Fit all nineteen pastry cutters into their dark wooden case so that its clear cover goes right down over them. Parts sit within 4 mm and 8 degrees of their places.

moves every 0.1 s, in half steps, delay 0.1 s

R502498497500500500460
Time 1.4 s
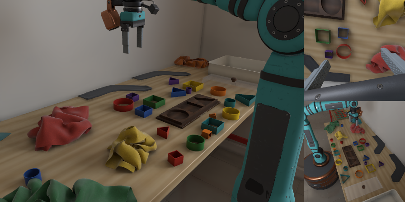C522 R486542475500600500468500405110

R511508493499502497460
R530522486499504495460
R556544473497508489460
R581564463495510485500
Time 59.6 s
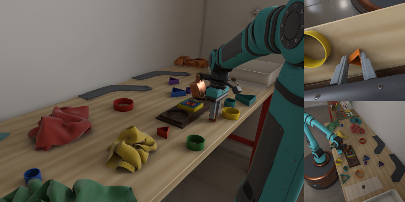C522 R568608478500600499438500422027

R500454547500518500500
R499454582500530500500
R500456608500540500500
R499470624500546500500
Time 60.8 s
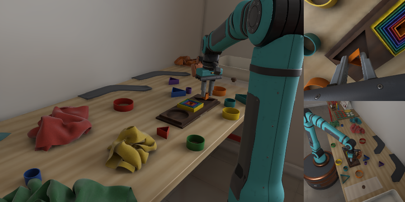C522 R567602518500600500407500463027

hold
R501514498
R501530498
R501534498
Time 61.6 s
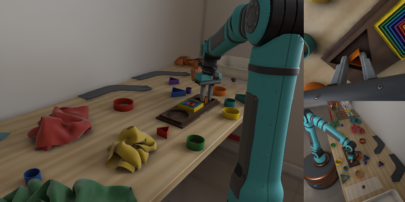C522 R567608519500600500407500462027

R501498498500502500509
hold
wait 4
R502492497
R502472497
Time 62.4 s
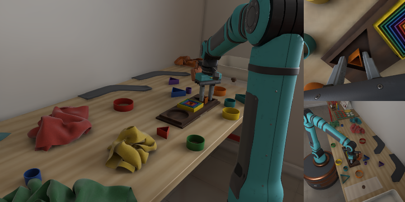C522 R567608519500600500407500463036

R500452500
R491450518
R482458541
R470472573
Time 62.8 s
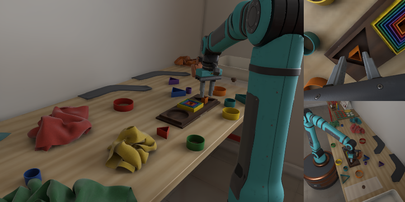C522 R567601520500600500407500463036

R460478595499500502507
R455488608
R452496609
R456504599
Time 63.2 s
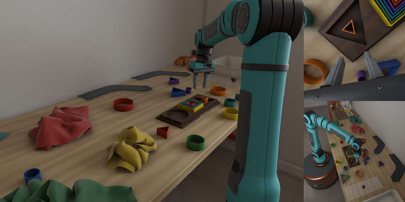C522 R559598537500600499407500463043

R464510586
R472514565
R482514545
R490510524
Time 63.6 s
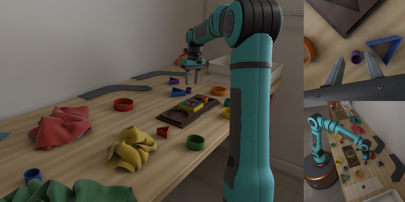C522 R553600552500600499407499463043

hold
hold
hold
R501510498
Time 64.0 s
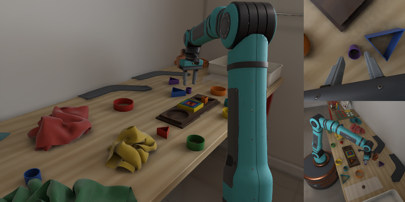C522 R552601555500600500407499463043

R499522497500502500497
R499532497
R500530496500500500497
R502524497
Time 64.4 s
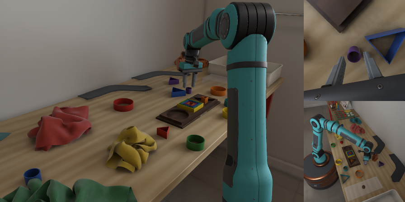C522 R552606555500600499407499464037

R502516497500500500497
R501510498
R501506498503500499497
hold
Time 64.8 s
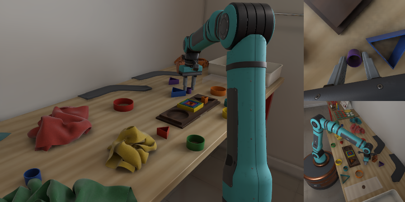C522 R552609555500600500407500464031

R501498498500500500497
hold
R501496498
R502486497
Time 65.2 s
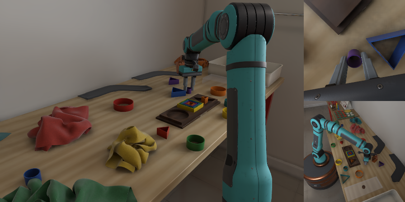C522 R552609555500600499407500464030

R502472497
R501454498
R499442495
R494448475
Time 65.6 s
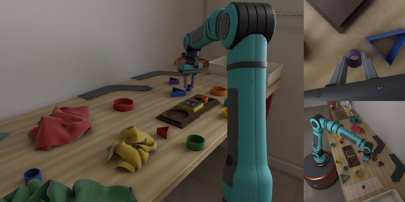C522 R552603554500600500407500464030

R488462451
R478476416
R472480389
R468484372
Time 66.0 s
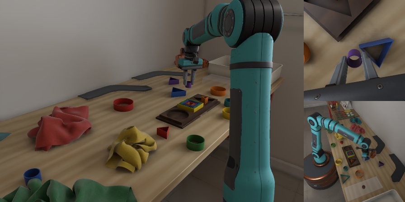C522 R548598542500600500407500464030

R467488370
R465494369
R464496370
R465498369
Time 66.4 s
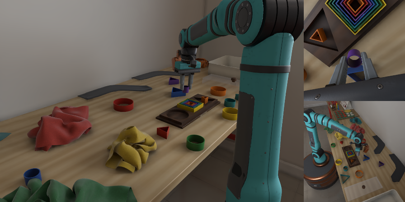C522 R542597519500600500407500464030

R465498369
R465500369
R466500371
R471500383
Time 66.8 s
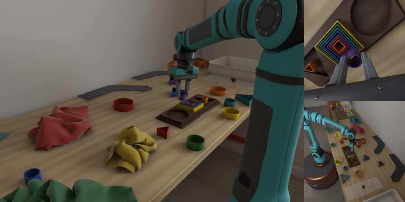C522 R536597496500600500407500464030

R476502398
R481516423
R485530444
R493528470
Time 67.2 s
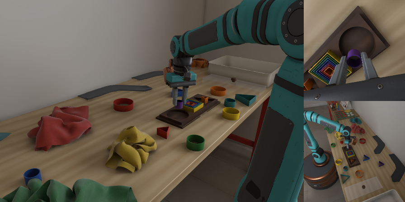C522 R532600481500600500407500464030

hold
R500502496
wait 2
R501514498
R501528498
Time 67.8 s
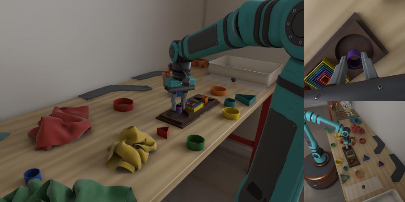C522 R531602480500600499407500464030

R501532498
R501522498
R501510498
R501504498
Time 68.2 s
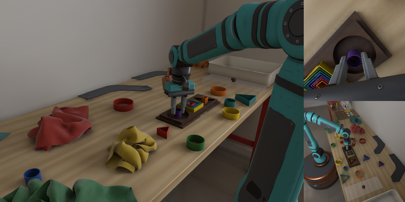C522 R531607480500600499407500464030

hold
hold
R501500498502500501509
hold
R501498498
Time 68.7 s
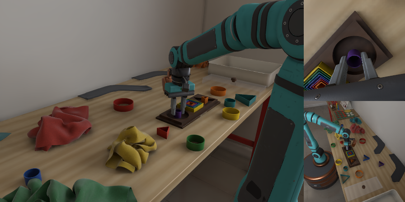C522 R531608480500600500407500464039

hold
hold
hold
R501484498
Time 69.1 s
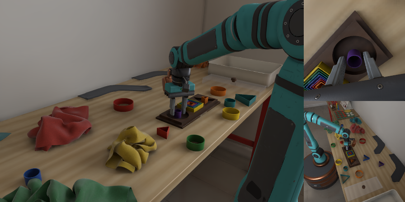C522 R531608480499600500407500464039

R501462498
R493446489
R476444474
R454442453
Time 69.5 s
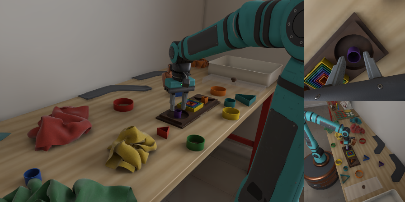C522 R530600478499600500407500464039

R436436435
R425428424500500500513
R420422420
R416436416
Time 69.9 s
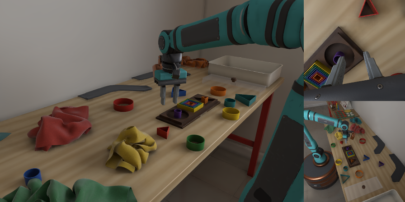C522 R517588466500600501407500464052

R411462412
R406484408
R405496407
R404498404
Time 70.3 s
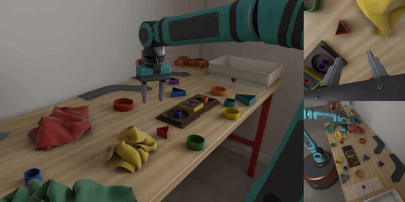C522 R501584451500600501407501464052

R404498404
R403498405
R403498405
R403500405
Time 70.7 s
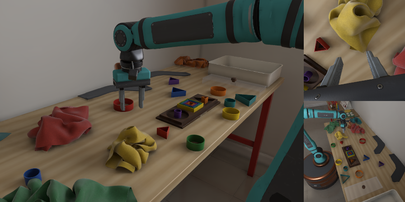C522 R484584434500600501407501464052

R403500405
R403500405
R403498405
R404498404
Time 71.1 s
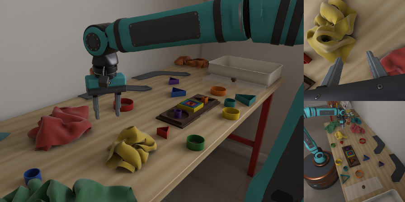C522 R466584418500600501407501464052

R406500405
R406512408
R407532410
R409550411
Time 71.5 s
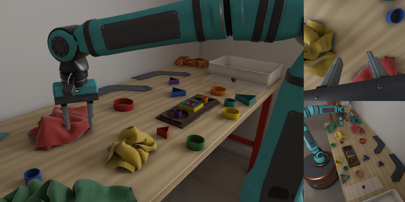C522 R450586401500600501407501464052

R411560412
R416560418
R424556425
R435544437
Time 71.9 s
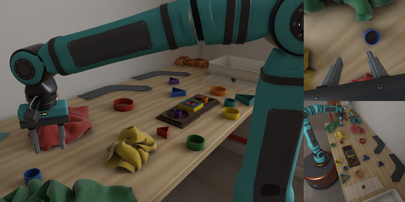C522 R434596387500600501407501464052

R452534452
R469520470
R488510485
R496502495
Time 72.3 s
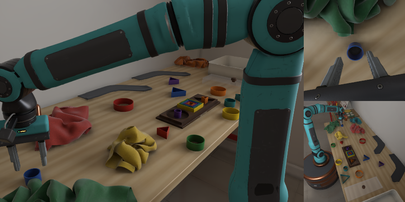C522 R428601380500600501407500464052

hold
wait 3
R502498504
hold
hold
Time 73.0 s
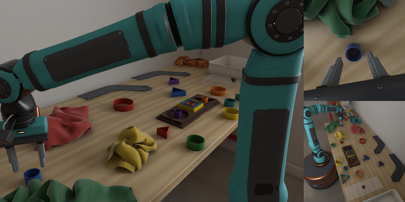C522 R427601380500600500407500464052

hold
R503510499
R504522500500500500497
R504532500
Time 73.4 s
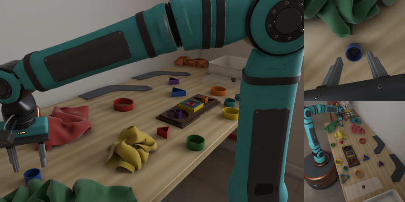C522 R428603380500600500407500464049

R503532502500500500497
R502526501
R502518501500500500497
R503512499
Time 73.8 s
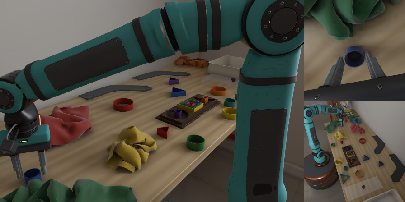C522 R428608381500600500407500464043

R503506499500500500497
hold
R502500501500500500497
hold
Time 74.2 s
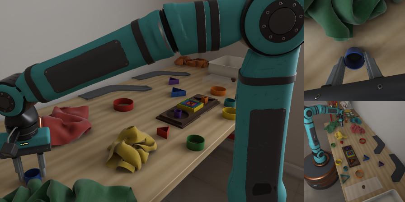C522 R428609381500600500407500464039

R502498501
R502484501
R503468502
R518454516
R537448535
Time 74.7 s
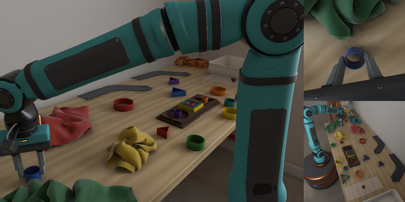C522 R428605381500600500407500464039

R558438554
R573430568
R581422575
R583420579
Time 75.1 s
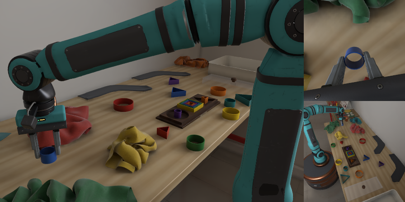C522 R440594392500600500407500464039

R583418579
R583422579
R590446583
R596474589
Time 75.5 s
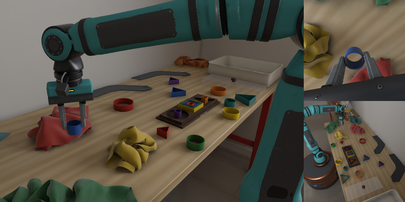C522 R455581406499600500407499464039

R600494594
R601498595
R601498595
R601498595
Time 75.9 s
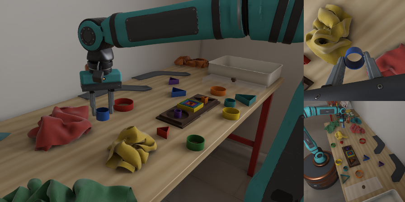C522 R472580423499600499407499464039

R601498595
R601500595
R601500595
R600500597
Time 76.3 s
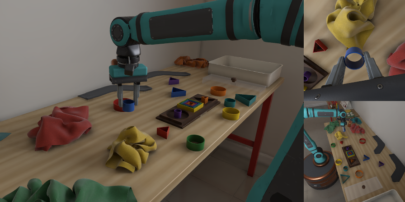C522 R490580440499600499407499464039

R601498595
R601502595
R597520590
R594542588
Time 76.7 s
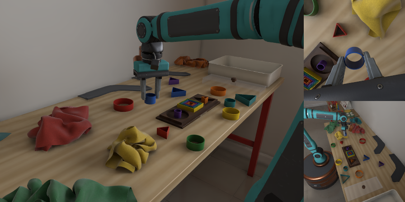C522 R507581456499600500407499464039

R590558586
R589564585
R583560579
R577554570
